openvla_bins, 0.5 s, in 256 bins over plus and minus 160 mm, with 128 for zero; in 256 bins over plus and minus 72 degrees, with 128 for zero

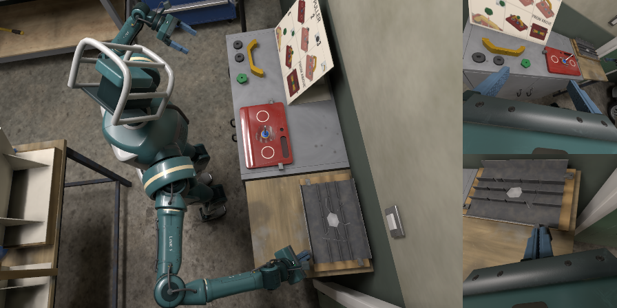R 260 361 1094, 68 -6 73, 44 83 -34, 3. L -170 -457 1254, 86 41 31, -20 82 -54, 110. Base. Camera 1269, -11 -32 -94

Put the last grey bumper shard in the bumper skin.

147 105 134 132 139 160 0 128 128 128 128 128 128 255 128 128 128
